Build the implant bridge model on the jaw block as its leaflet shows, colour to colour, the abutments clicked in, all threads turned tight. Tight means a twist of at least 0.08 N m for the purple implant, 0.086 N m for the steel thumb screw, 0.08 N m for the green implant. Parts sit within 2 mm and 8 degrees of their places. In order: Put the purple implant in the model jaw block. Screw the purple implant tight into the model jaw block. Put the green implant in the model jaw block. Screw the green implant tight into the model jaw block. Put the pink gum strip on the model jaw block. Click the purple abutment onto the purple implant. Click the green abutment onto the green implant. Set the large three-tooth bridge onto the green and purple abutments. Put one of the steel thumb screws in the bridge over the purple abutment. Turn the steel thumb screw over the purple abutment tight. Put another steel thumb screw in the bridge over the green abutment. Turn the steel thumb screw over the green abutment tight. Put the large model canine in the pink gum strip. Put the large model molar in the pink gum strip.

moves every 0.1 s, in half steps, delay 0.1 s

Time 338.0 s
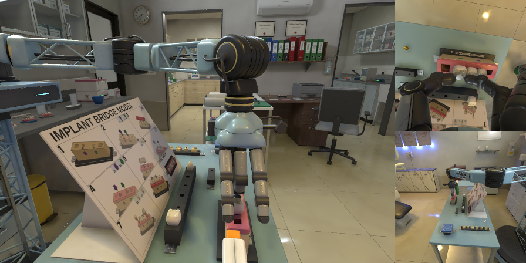C517 R522566359500600500502500400017t500478658i530624657m500519660r470625657e443491443

R500500500500460500500
hold
hold
hold
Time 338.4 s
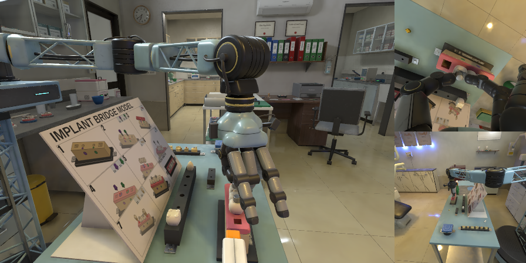C517 R522566359500600500526500404017t500478658i530624657m500519660r470625657e443491443

R499502498t500503500m500497500e498508501
R499502498500502500500t500505500m500495500
R500502500500504500500
R500500500500508500500t500499500m500495500
R499502498500512500500t500501499m500497499
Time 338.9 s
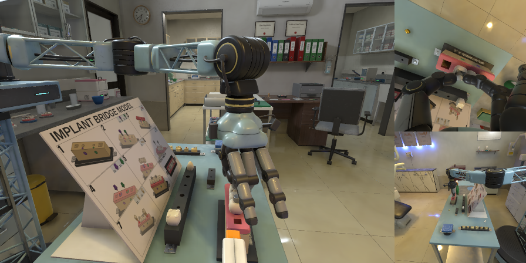C517 R522566359500600500525500403011t500481658i530624657m500516660r470625657e443492443

R499502498500520500500t500507496i500496504m500489494r500496503
R500502500500540500500t500512493i500493506m500482488r500493506e500502500
R500500500500560500500t500513493i500493506m500480488r500493506
R500500500500568500500t500514493i500492506m500480488r500492506e500500500
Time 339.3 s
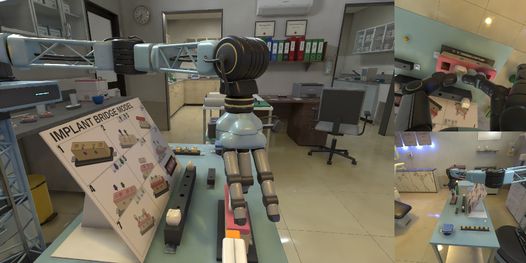C517 R522567359500600500507500400008t500482657i530621660m500513659r470621660e443492443

R497500500500570500500i500492506r500492506
R497502500500572500500i500492506m500479486r500492506e500504500
R499504498502572499500t500512493i500492505r500492505
R499504498502570499500i500492505r500492505e502504496
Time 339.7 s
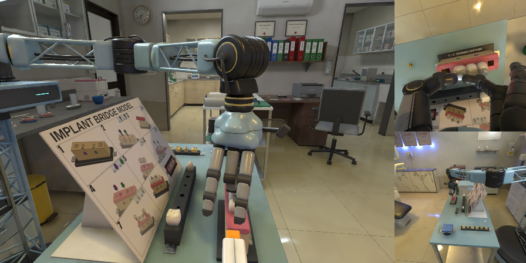C517 R522566359500600499457500410008t500483657i530612667m500514660r470612668e443492444

R499506498500570500500i500492505m500479487
R499506498500572500500i500492504r500494503e502504499
R498508501500572500500
R500508500501572502500t500513493i500496502r500496502e500502497
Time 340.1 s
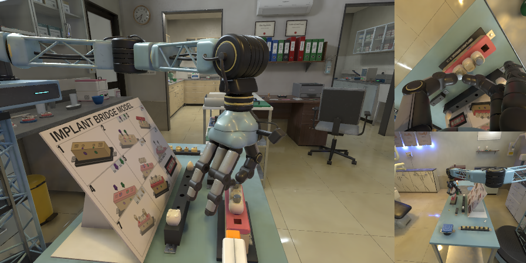C517 R522566359500600500417500444008t500482657i530602673m500513659r470603673e443491444

R500508500501570502500i500495502r500496502e499504498
R500508500500570500500e502502499
R500508500500572500500e500504500
R500508500500572500500r500497501e500504500
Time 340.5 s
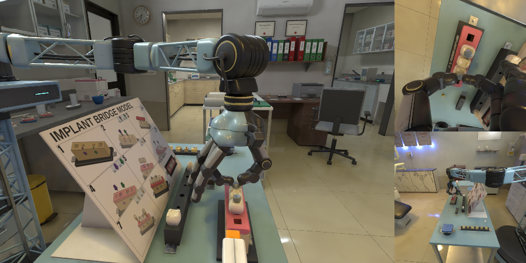C517 R522566359500600500400500493008t500482657i530595676m500513659r470598675e443491444

R500508500500566500500e502500499
R498508501500542500500e502504499
hold
hold
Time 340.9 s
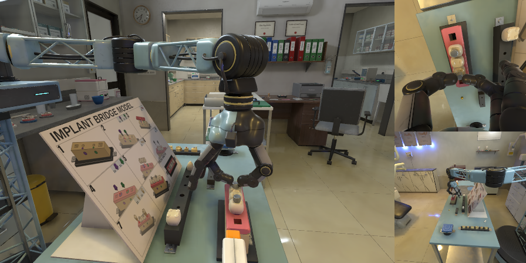C517 R522566359500600500407500536008t500482657i530594676m500513659r470595676e443491444

hold
R500506500t500510495m500484491
R500504500t500503498m500494497
Rt500499500m500500501
Rm500501500
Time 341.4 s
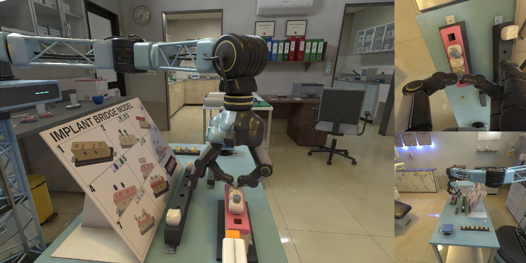C517 R522566359500600500407500537008t500482657i530594676m500513659r470595676e443491444

Rt500499500
Rt500498500m500502500
Rt500496500m500504500
Rt500494501i500510495m500507501r500510495
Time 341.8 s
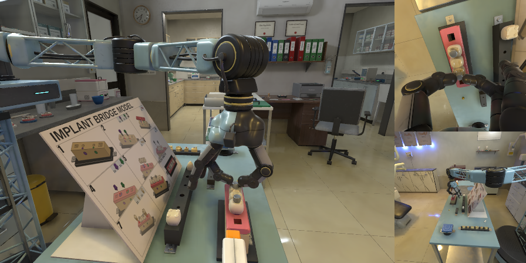C517 R522566359500600500407500538011t500481657i530594676m500515659r470595676e443491444

Rt500496501i500519489r500519490
R500496500t500500501i500520488m500502501r500520488
R500482503t500498500i500518488m500503500r500514490
R497468505500498500500t500495500i500512491m500506500r500510492
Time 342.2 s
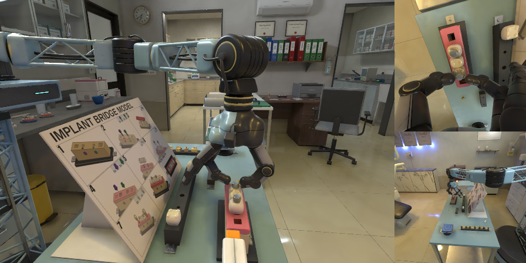C517 R522566359500600500407500537020t500477658i530613666m500520660r470614666e443491444

R490470513499486498500i500508494r500509493
R487480522499468496500e492494536
R480488533496450493500i500502498r500503497e484500558
R477490538495438491500e479498568
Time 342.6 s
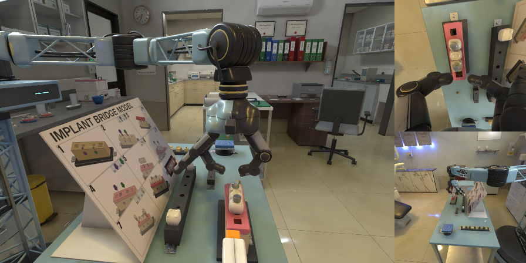C517 R520560363503600499402503521030t500473658i530624657m500526660r470624658e442488449

R475492542491432489500i500501499r500501499e476498573
R476496539491430489500e473504570
R477500538489430491500i500505496e474506565
R479500537488428492500i500503497e474508556
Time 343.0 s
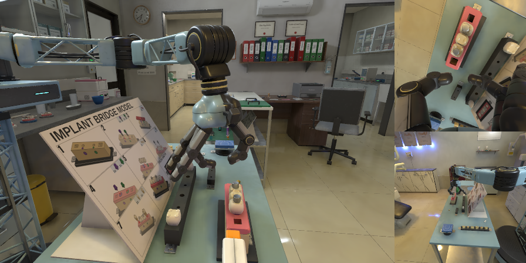C517 R515559371513599497405511470031t500472658i530623659m500526660r470625657e437488464

R479500537488428495500i500501499e473516555
R480498535486430496500e477512546
R479506534487430500500e479518539
R480502533487430503500e479514537
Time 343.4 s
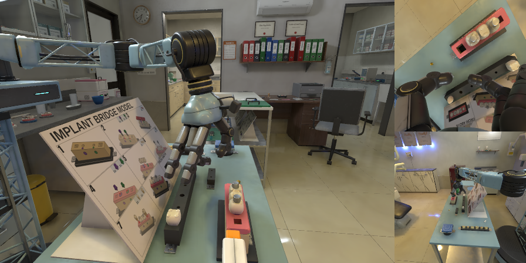C517 R511559379519598496434509425031t500472658i530625657m500526660r470625657e432490475

R480502533487430503500e480514533
R482504531487430503500e481520530
R483504533487430503500e479520531
R482506534487430503500e478518532
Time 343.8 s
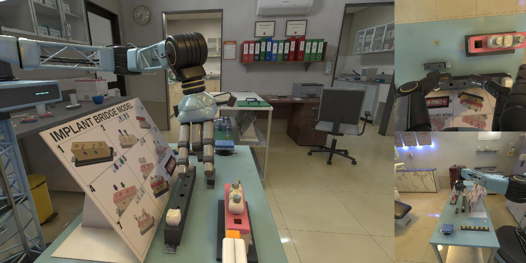C517 R507559386519598495482499402031t500472658i530625657m500526660r470625657e427494483

R480508533487432503500e479522528
R480508533488430505500e481522524
R480508533488430508500e483524520
R482508534489430509500e481522521
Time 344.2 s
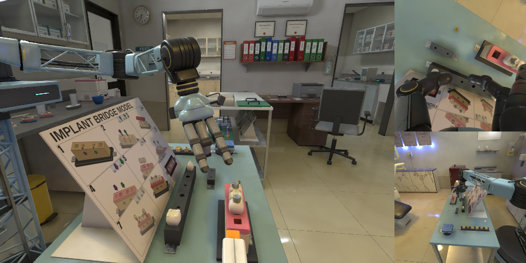C517 R503561393519598496534490407031t500472658i530625657m500526660r470625657e423498489

R482512534489428512500e485522516
R482512534490428513500e485520516
R480514535493428514500e488522510
R480518535496428514500e486524512
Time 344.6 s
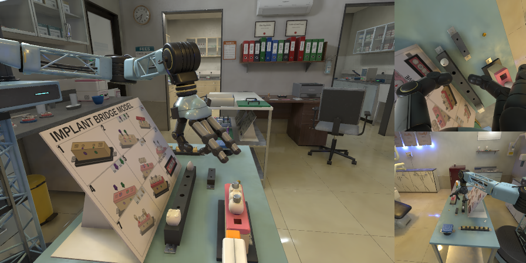C517 R499563401513599497578488439031t500472658i530625657m500526660r470625657e419503493

R483522533496434511500e486522512
R485526531499442508500e487526509
R488526523500460506500
R492526512501478504500
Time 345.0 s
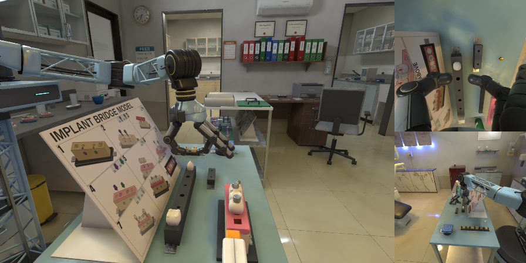C517 R495568408506600499598493481031t500472658i530625657m500526660r470625657e416509496

R495516504501490502500
hold
R500500500
hold
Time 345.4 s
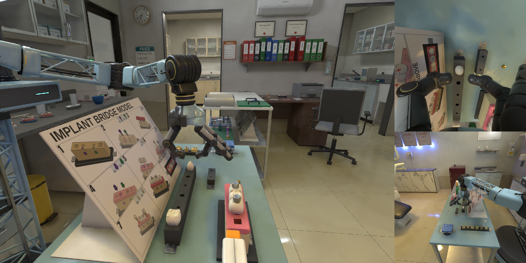C517 R494571409506600499599494488031t500472658i530625657m500526660r470625657e415511497

R500502500
R500516497e501490502
R502532499e503480503
R502538499e501490502
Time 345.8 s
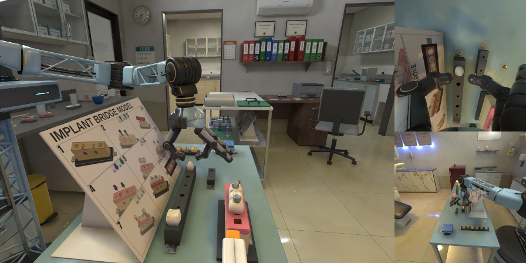C517 R494574409506600500599494488031t500472658i530625657m500526660r470625657e415510497

R500534500
R500522500
hold
hold
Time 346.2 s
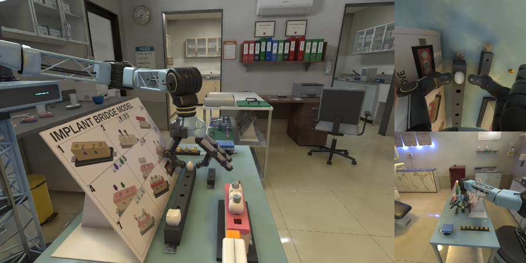C517 R495580409505600500599495488031t500472658i530625657m500526660r470625657e415510497

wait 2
R499500498t500501500m500499500
Rt500505500m500495500
hold
R500500500t500504500m500495500
Rt500503500m500495500
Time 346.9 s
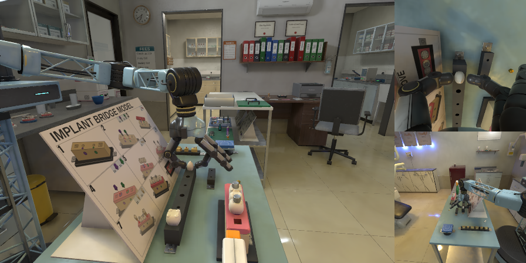C517 R494580409506600500599494488024t500475658i530625657m500523660r470625657e415510497

Rt500503500m500495500
Rt500503500m500495500
Rt500500499m500498499
Rt500503497i500496503m500493496r500495505
Rt500506496i500493506m500488493r500493506
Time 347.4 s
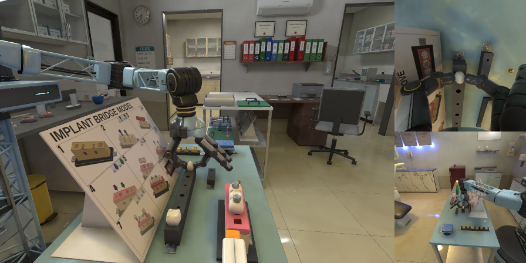C517 R494580409506600499599494488018t500477658i530625657m500518661r470625657e415510497

Rt500507496i500493506r500493506
Rt500508497i500492506m500488494r500492506
R500498500i500492506r500492506
R500480500i500492506r500492506
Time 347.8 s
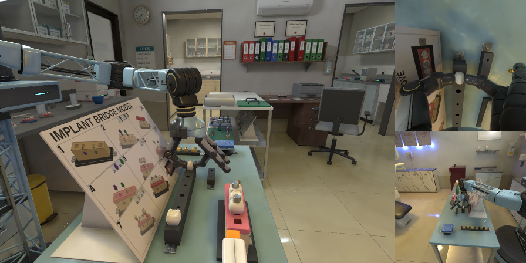C517 R494580409506600499599494488015t500478657i530616664m500517659r470617664e415510497

R500460500i500492505r500492505e503480503
R500450500i500492505r500493505e504476502
R499456498e503478503
R499472498i500494503r500496502e503486500
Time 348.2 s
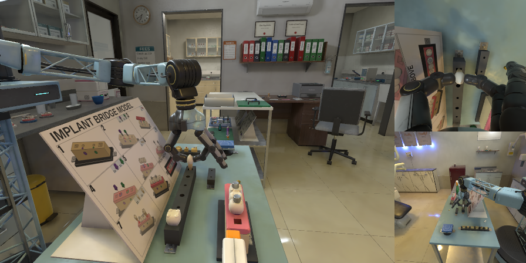C517 R494573409506600499599494488015t500479657i530606671m500517659r470607671e415506497

R500490500r500502499
Ri500495502r500502498
Ri500495502r500499500
R499498498
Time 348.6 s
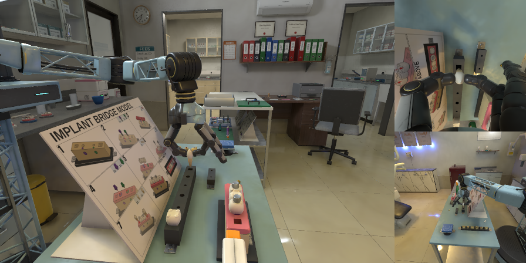C517 R494569409506600499599494488015t500479657i530600674m500517659r470606671e416504497

R502484496i500497502r500495503
R503470492499500498500i500498501r500495503
R506464482499500496500e508486493
R507464471499500490500e509492489
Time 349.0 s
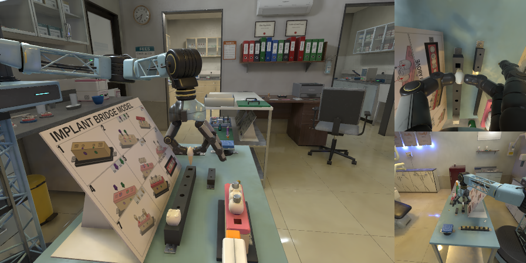C517 R495566408506600499599494488015t500479657i530596676m500517659r470601674e416502497

R514462451499500480500e512488487
R521458432498498473500e517482483
R526456414494498471500e525488471
R532460402492498472500e530494461
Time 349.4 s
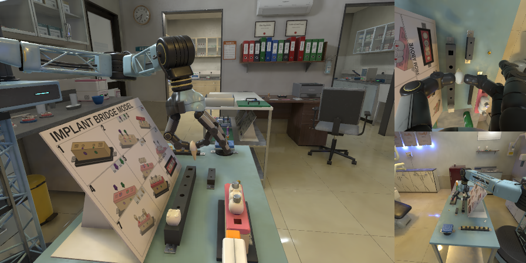C517 R498558398519598498598481489015t500479657i530595676m500517659r470599675e419499494

R536468398493500482500e541496441
R538472394493500492500e548492427
R539478392494498500500e552492413
R539482395497498505500
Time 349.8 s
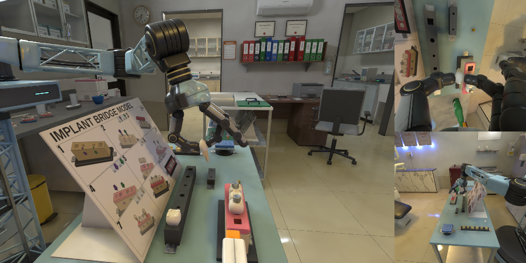C517 R506550377531595494594468491015t500479657i530595676m500517659r470599675e428497481

R538488399500500516500e552446395
R536492406504500523500e552416382
R535494412507500526500
R532498417507500523500
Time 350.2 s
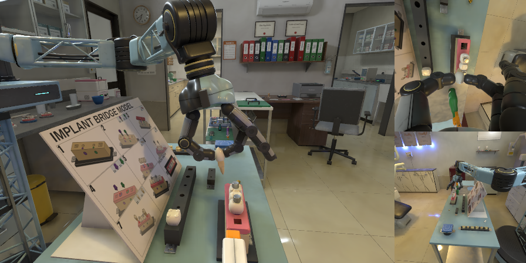C517 R514548355520598494597479492015t500479657i530595676m500517659r470599675e440487458

R528508428506500519500
R521514448505500512500
R511518467
R505512485
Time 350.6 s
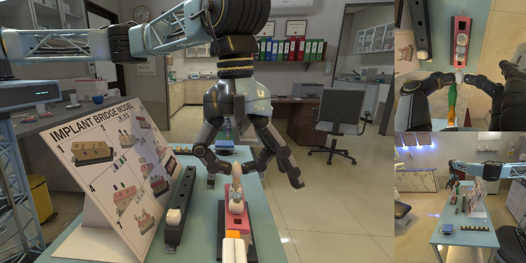C517 R519549340505600499599495491015t500479657i530595676m500517659r470599675e445483432

hold
hold
hold
R498524501498500501500
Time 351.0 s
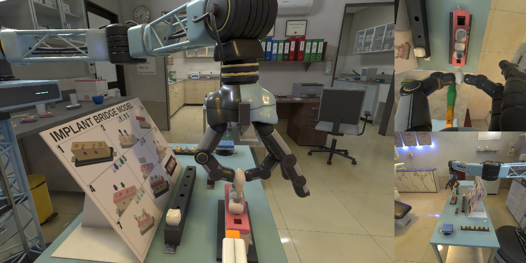C517 R520551338505600499599495491015t500479657i530595676m500517659r470599675e446484430

R498546504497500503500
R500554503e498538507
R501544502
R500528500
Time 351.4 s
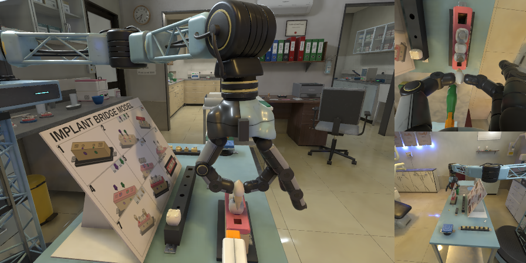C517 R520558338504600498599496491015t500479657i530595676m500517659r470599675e445488431

R500508500
hold
hold
hold
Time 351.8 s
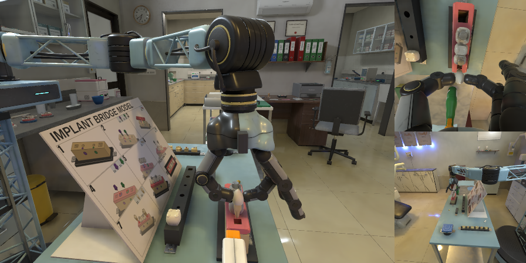C517 R520562338504600498599496491015t500479657i530595676m500517659r470599675e445490431

R500504500
R499508498502500499500
R500510497
R500510497503500500500
R500510500
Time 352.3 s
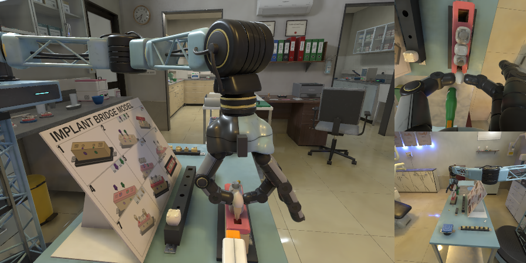C517 R520564338505600499599495491015t500479657i530595676m500517659r470599675e445490430

R500512500
R500510500
R499510498
R499510498
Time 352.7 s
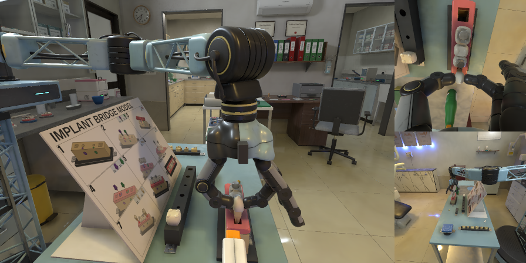C517 R520566338504600500600496491015t500479657i530595676m500517659r470599675e445491429

R500510500
R500510500e498514501
R500510500
R500512500
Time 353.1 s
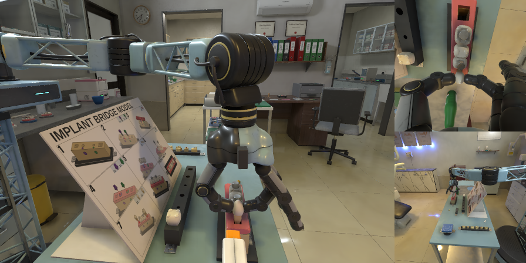C517 R520568338505600500599495491015t500479657i530595676m500517659r470599675e445493429

R500510500
R497510500
R500510500
R500510500
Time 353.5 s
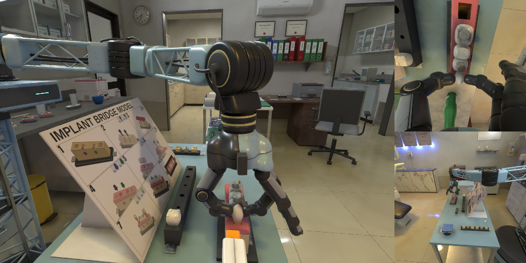C517 R520571338504600500599496491015t500479657i530595676m500517659r470599675e445494429

R500510500
R500510500
R500510500
hold
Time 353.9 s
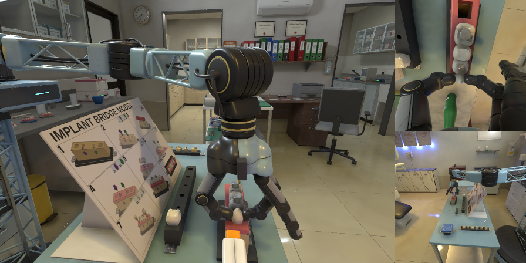C517 R520573338504600500599496491015t500479657i530595676m500517659r470599675e445495429

hold
R500500500
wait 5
Rt500504499m500493498
R498498501t500500499m500499500
Rt500499500m500501500
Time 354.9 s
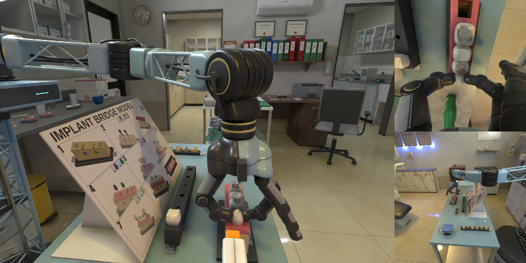C517 R520573338504600500599496491016t500478657i530595676m500517660r470599675e445495429

hold
Rt500499499m500500499
Rt500499500m500501500
Rt500495500i500502499m500505499r500502499
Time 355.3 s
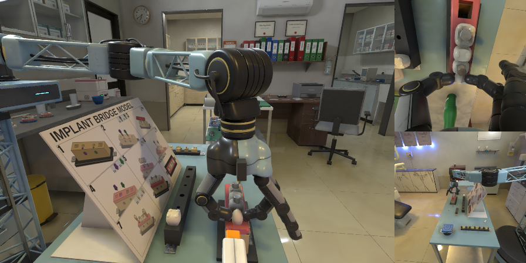C517 R520573338504600500599495491019t500477657i530595676m500519659r470599675e445495429

Rt500494501i500515492m500507500r500513492
Rt500496500i500520489m500505500r500515491
R499496498t500499501i500519488m500502501r500514491
R499480498i500515489r500511492
